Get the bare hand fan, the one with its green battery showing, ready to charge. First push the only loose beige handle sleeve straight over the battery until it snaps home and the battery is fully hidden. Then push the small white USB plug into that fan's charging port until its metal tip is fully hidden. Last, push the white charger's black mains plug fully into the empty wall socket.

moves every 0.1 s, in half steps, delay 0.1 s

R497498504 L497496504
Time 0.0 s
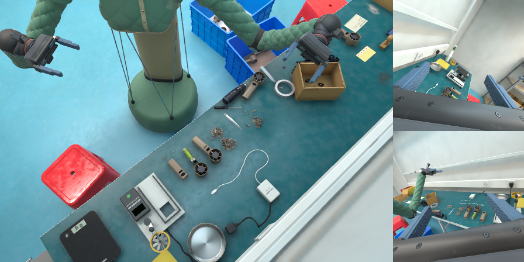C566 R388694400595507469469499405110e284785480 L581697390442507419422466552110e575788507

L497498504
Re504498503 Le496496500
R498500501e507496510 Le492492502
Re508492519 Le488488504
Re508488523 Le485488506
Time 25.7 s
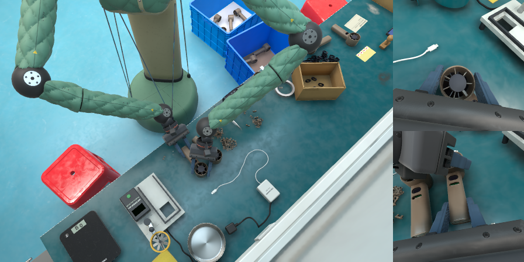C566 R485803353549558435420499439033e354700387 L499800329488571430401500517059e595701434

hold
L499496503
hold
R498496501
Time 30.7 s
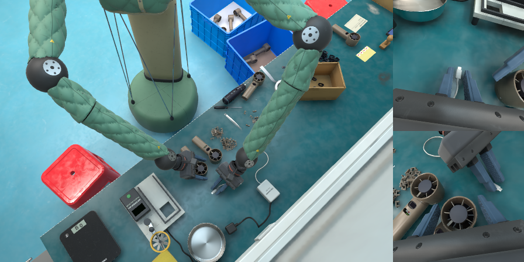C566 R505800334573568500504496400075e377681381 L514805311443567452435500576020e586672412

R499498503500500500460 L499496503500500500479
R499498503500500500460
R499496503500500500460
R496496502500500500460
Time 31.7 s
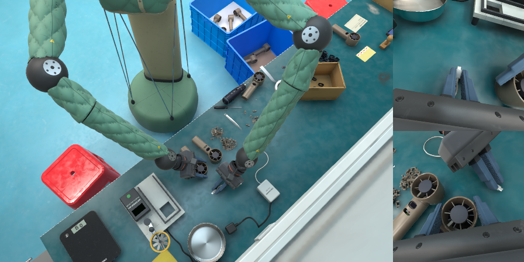C566 R505800334573568500504496400059e378681381 L514805311443567452435500576011e586672412

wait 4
L498496505
hold
hold
L499494503
L505476509
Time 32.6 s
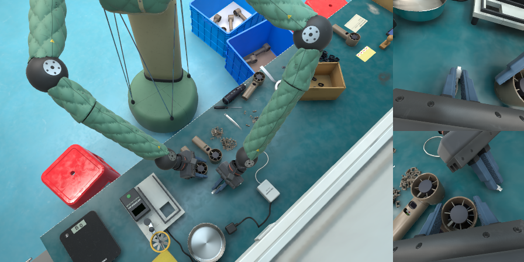C566 R505800334573568500504496400059e378681381 L514805312443567452435500576011e587672412

L514454517500498500500
L522436532500494500500
L526434545500490500500
L522448554500484500500
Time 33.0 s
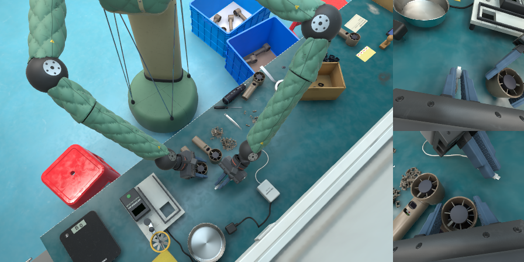C566 R505800334573568500504496400059e378681381 L518796316445567450433500574011e592666417

L518466559501478502500
R498496501 L515478562501476502500
L514482556500476500500
L512484552500478500500e530544568
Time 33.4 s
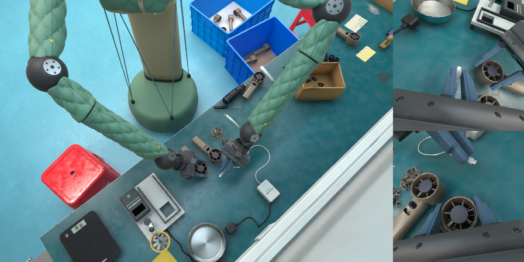C566 R505800334573568500504496400059e378681381 L522789328453567442422500563011e605669436

L511484551500478500500e521526552
R496496502 L507484555500474500500e516524546
L502486563500468500500e515522544
L493488563500464500500e508524532
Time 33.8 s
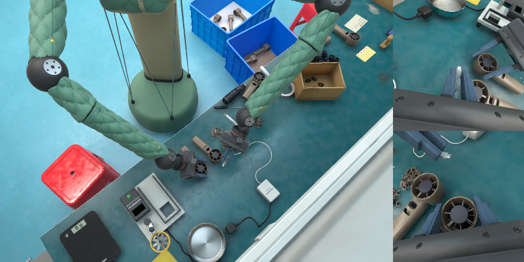C566 R505800334573568500504496400059e378681381 L525786340465568435412499547011e612675452

L482490555498462501500e500526513
R498496501 L471494547497462499500
L461498541499462498500
L457500539500464500500
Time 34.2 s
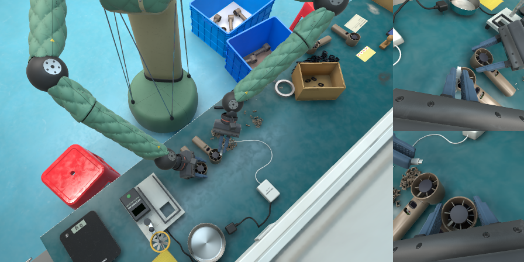C566 R505800334573568500504496400059e377681381 L521785351484567427402500521011e613679458

R499496503 L456500537500464500500
L456502540500462500500
L456502540500462500500
L453502539499462498500
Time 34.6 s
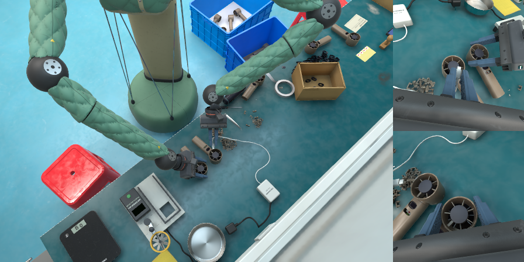C566 R505800334573568500504496400059e378681381 L512786359504567426400499494011e609688452

L450504538501464497500
L439510535499464498500
L428518532499462498500e425582432
L415528523496464497500e408592427
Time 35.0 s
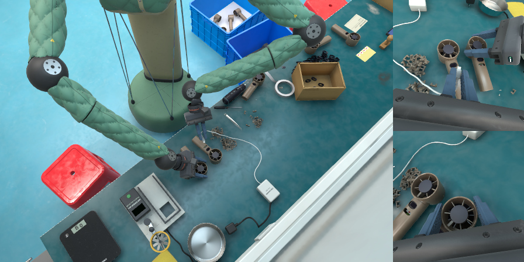C566 R505800334573568500504496400059e378681381 L500788366524567429406499467011e600701443

L407536516495470496500e398596432
L407538513495474496500e396592442
L411538512495474496500
L432542505496480497500
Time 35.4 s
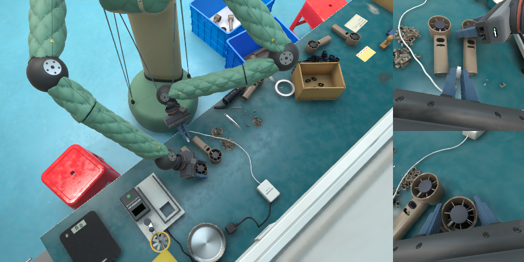C566 R505800334573568500504496400059e378681381 L482795369541564435415500447011e580721429

L460544492497490499500
L487534484
L504518482
R499496503 L510504485
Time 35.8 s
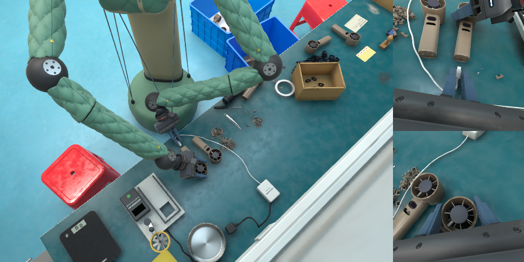C566 R505800334573568500504496400059e378681381 L475804367546562437419500441011e567731425

hold
hold
hold
hold
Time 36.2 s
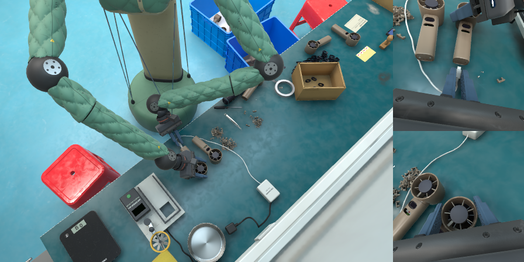C566 R505800334573568500504496400059e378681381 L476805366546563437419500441011e567731425

hold
hold
L500496500
L503496496
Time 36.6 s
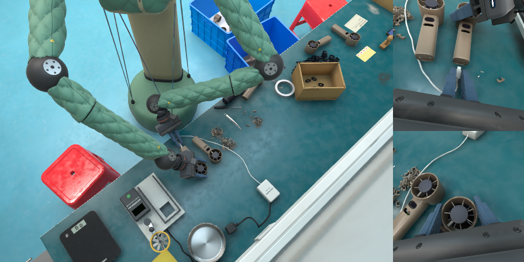C566 R505800334573568500504496400059e378681381 L476804366546563437419500441011e567731425

L503496494
L503496494
hold
hold
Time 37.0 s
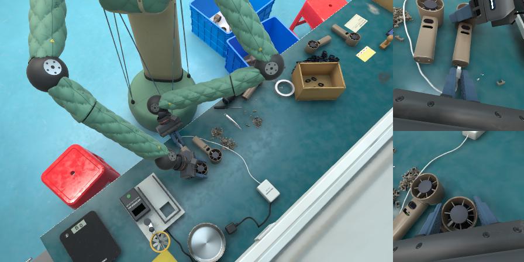C566 R505800334573568500504496400059e378681381 L477804364546563437419500441011e568730425

hold
hold
hold
hold
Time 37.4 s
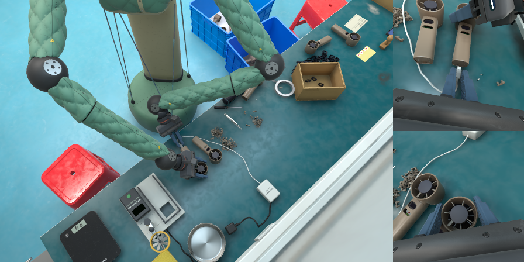C566 R505800334573568500504496400059e378681381 L477804364546563437419500441011e568730425

hold
hold
hold
hold
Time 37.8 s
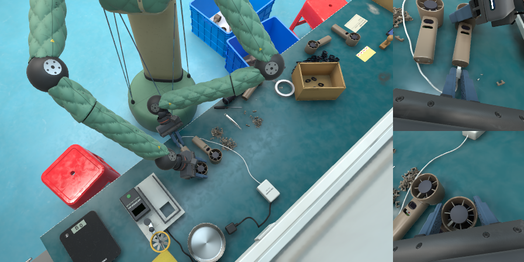C566 R505800334573568500504496400059e378681381 L477804364546563437419500441011e568730425

L503496496
L507496492
L509496488
L509496488
R496496505 L510496485
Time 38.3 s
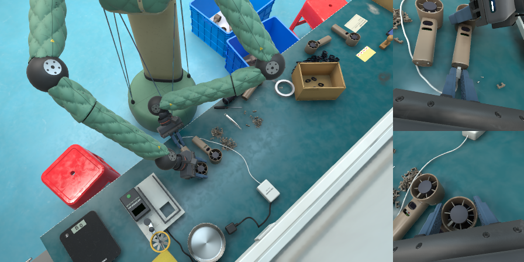C566 R505800334573568500504496400059e378681381 L478804363545563437419500441011e568730425

L510496485
L509496488
hold
hold
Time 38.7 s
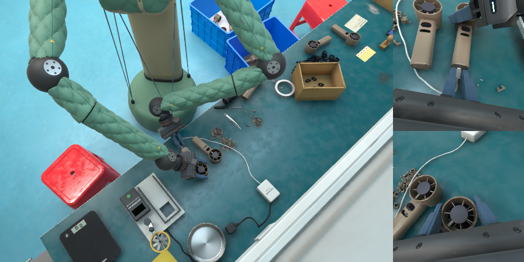C566 R505800333573568500504495400059e378682382 L479804361545564437419500441011e569729425

hold
hold
hold
hold
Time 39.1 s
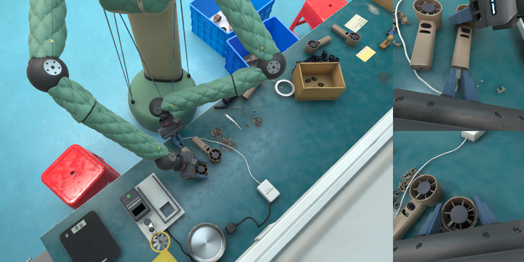C566 R505799333573568500504495400059e378681381 L479804361545564437419500441011e569729425

hold
hold
hold
hold
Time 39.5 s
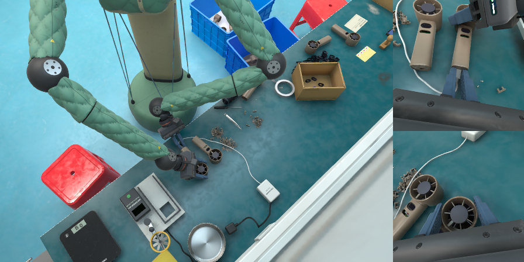C566 R505799333573568500504495400059e378681381 L479804361545564437419500441011e569729425

hold
hold
hold
hold
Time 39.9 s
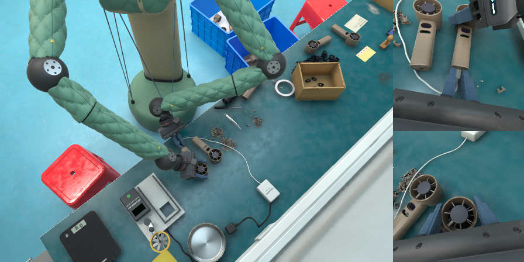C566 R505799333573568500504495400059e378681381 L479804361545564437419500441011e569729425

hold
hold
hold
hold
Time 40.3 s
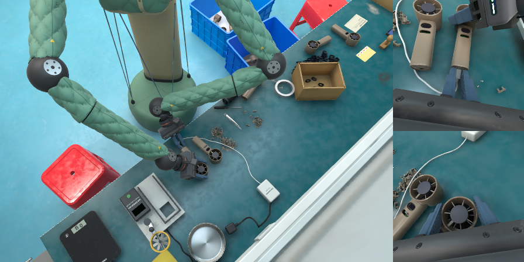C566 R505799333573568500504495400059e378681381 L479804361545564437419500441011e569729425

hold
hold
hold
L502496499
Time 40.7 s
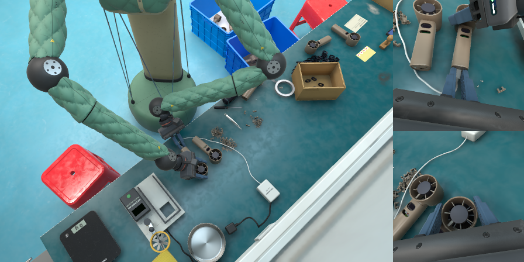C566 R505799333573568500504495400059e378681381 L479804361545564437419500441011e569729425

L497498504
L495498507
L493498508
L495498507
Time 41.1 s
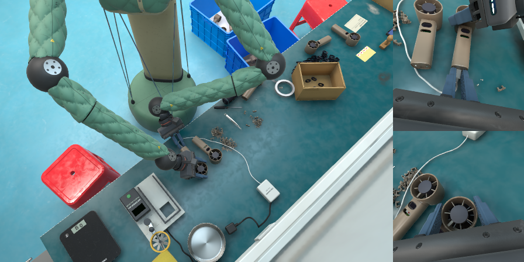C566 R505800334573568500504496400059e378681381 L478804362546563437419500441011e569729425

hold
hold
hold
hold
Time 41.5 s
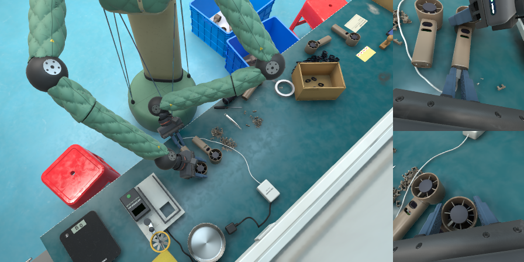C566 R505800335573568500504496400059e378681381 L478804362546562437419500441011e568730425

hold
hold
hold
hold
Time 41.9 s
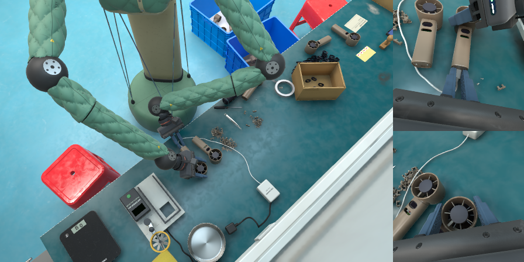C566 R505800335573568500504496400059e378681381 L478804362546562437419500441011e568730425

hold
hold
hold
hold
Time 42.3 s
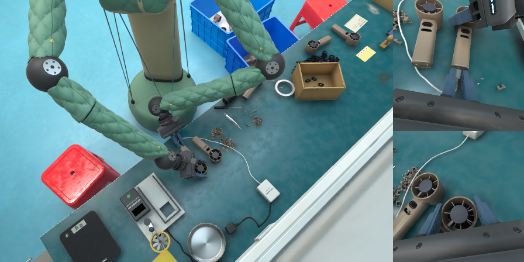C566 R505800335573568500504496400059e378681381 L478804362546562437419500441011e568730425

hold
hold
R500496500499500498516 L496496505500500500537
hold
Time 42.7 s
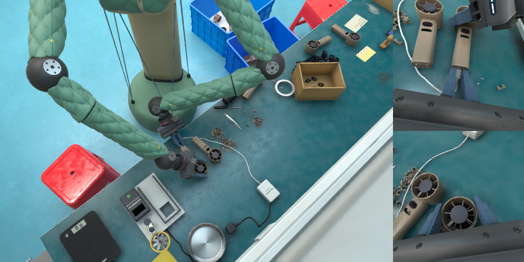C566 R505800335573568500504496400059e378681381 L478804362546562437419500441011e568730425

hold
R499496503
hold
R496478500
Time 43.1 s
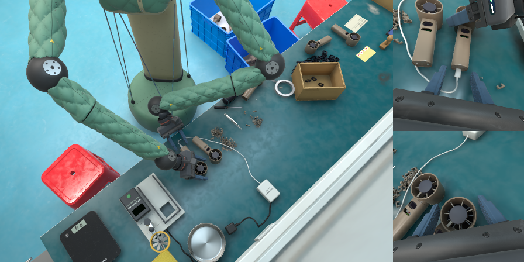C566 R505800334573568500504496400075e378682382 L478804363546562437419500441048e568730425

R491450496
R474428489500502500500
R455420483500506500500
R430428476502512499500e448446492 L501482506505500502500
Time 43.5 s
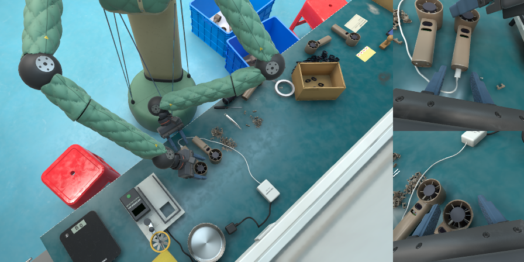C566 R503791333573568499503496400075e374674380 L478804363546562437419500441048e568730425

R411444470501514497500e430462497 L506458511513502507500
R401454467501516497500 L512434509519504515500
R399458468501518497500 L518416508524504519500e556438506
R403456468501518497500 L531422486521500518500
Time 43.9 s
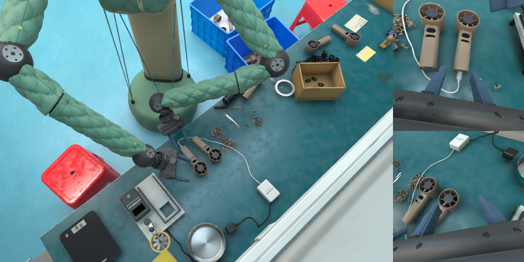C566 R485779326574567492493496400075e358661379 L479797364541570442418500442048e574725426

R402460469501518497500 L546446455516492517500
R398458466501518497500 L555468429510484515500
R398460466503518496500 L555482421507480512500
R398460466503518496500 L556488413504478512500
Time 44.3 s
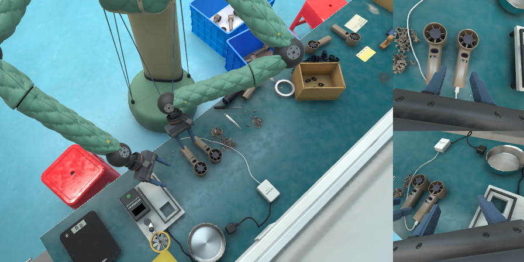C566 R464771319573566482479497402075e339654381 L488785356534581453421497438048e583714428

R401458467501516497500 L555488416501480511500
R402458469501516497500 L556488418501480511500
R402458471501518497500 L557490417501480511500
R416464475502516499500 L555490416501480511500
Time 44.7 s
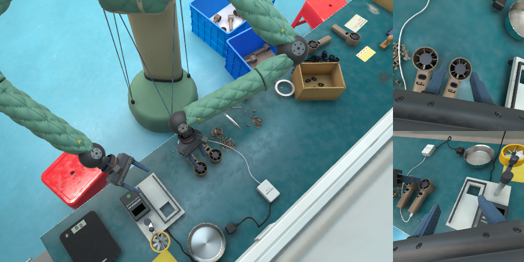C566 R442763312572565474467499406075e322648386 L500783337534585460433493427048e585710427

R434472479500512500500 L556490418501480511500
R458482486 L555490416501480511500
R480492497500502500500 L557490415503478510500e472496465
L553490417503478510500
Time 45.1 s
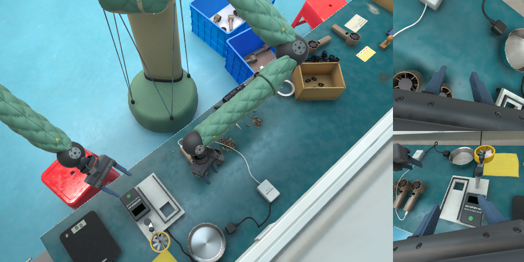C566 R428757307569564467458499409075e313644390 L513782318533589467445489417048e583708424

L552490415502476512500
L542494425501472515500
L530496438501470515500
R496496502 L522498452503468514500
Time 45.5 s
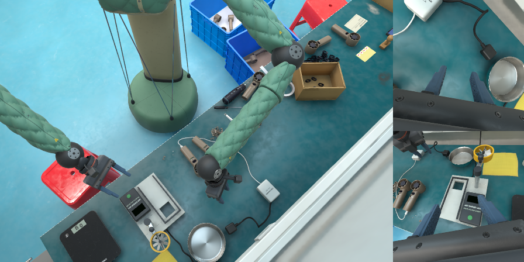C566 R428757307569564468458500409075e312643390 L524782300529592475463487408048e578708418

L514500458504468516500
L508504464504468516500
L506506469501468515500
L503504471501468515500
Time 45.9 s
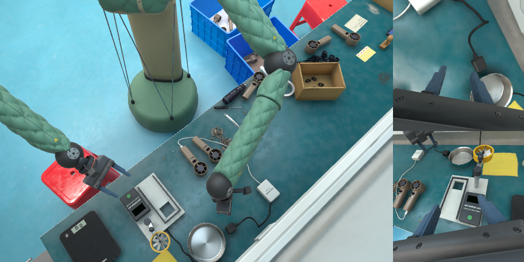C566 R428757307569564468458500409075e312643390 L528783289522596486491488401048e569710411

L502504474504468516500
L499504473504468516500
L501504472501468515500
L501504472502468517500
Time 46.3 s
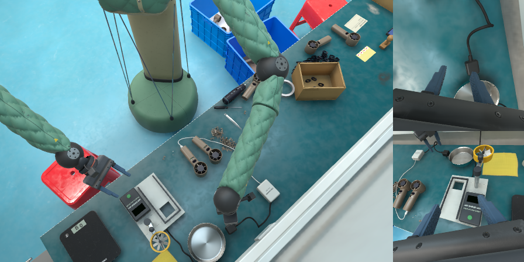C566 R428757307569564468458500409075e312643390 L528785284514599492513490401048e564712407

R499496503 L501504472504468516500
L499504473504470516500
L499502473503470514500
L501500477502474512500
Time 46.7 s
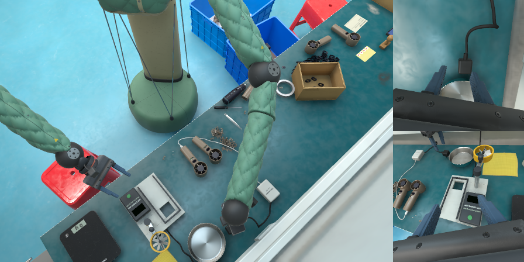C566 R428757307569564468458500409075e312643390 L529787277503600497536496407048e556713403

L499500482501480511500
L500498491499486507500
hold
L499496503
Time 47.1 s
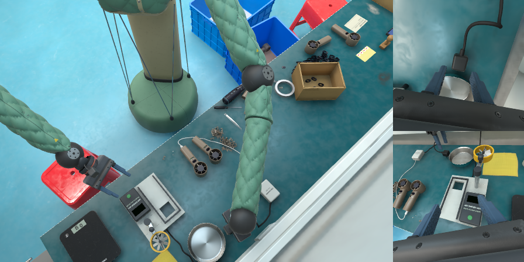C566 R428757307569564468458500409075e312643390 L529787273495600498551501414048e551713399

hold
hold
L499506503501500497500
L502524504502500495500
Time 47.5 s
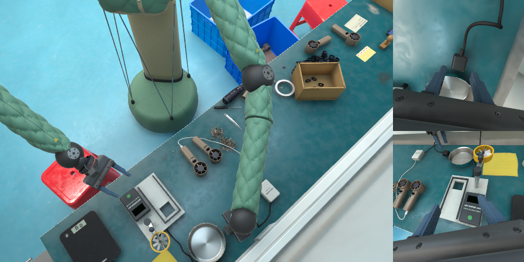C566 R428757307569564468458500409075e312643390 L529788273496600498551501414048e550714399

L502538504502500495500
L500546504502500495500
L500542504e445502473
L497534504e447500474
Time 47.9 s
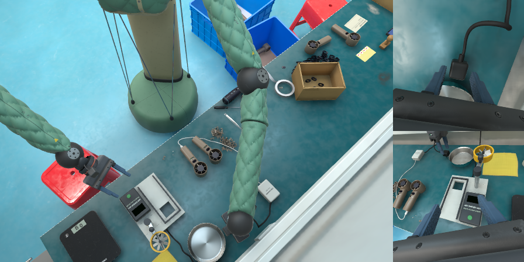C566 R428757306569564468458500409075e312643390 L530798273499600500551500414048e546716398

L499516503
L497504504
hold
hold
L499496503500500500460
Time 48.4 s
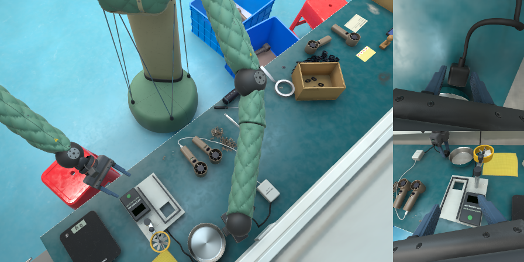C566 R428757307569564468458500409075e312643390 L530801273499600500551500414048e544716397

L499496503500500500460
L497494504500498500460
L498494505500498500460
L500494504498500501490
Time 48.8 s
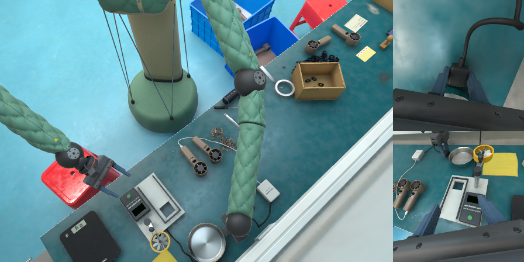C566 R428757307569564468458500409075e312643390 L530801273499600500551500414035e544716397

L499494503498500501490
L497494504500500500490
hold
hold
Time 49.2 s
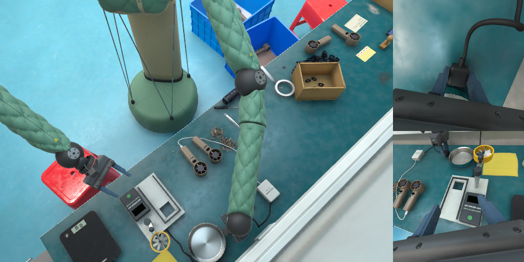C566 R428757307569564468458500409075e312643390 L530801273499600500551500414035e545716397

L499496503
hold
hold
L498472501491494500500
